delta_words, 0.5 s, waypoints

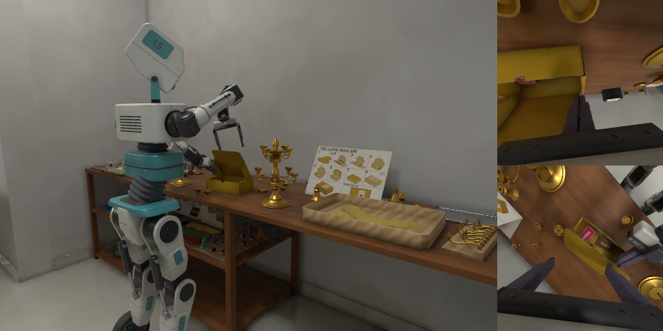R -102 220 1886, 22 96 14, -97 22 5, 125. L -213 370 1929, 43 49 76, -88 4 47, 2. Base. Camera 483, 0 17 99, 100 0 0

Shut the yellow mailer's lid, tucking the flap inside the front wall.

R left 16 down 51 near 29 tipaway 0 L down 1 tipaway 0 close 1 B500500500
